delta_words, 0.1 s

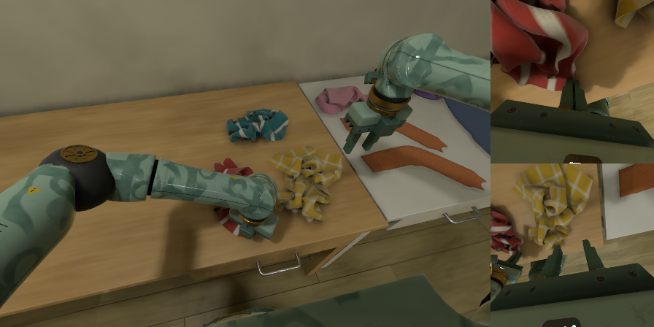R 275 387 355, 0 100 0, 98 0 20, 40. L 16 585 217, -3 100 2, 89 4 -46, 2. Base. Head -12 52. Camera 1398, 0 79 62, 100 0 0

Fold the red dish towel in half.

R right 0 L left 2 up 6 tipaway 0 open 1
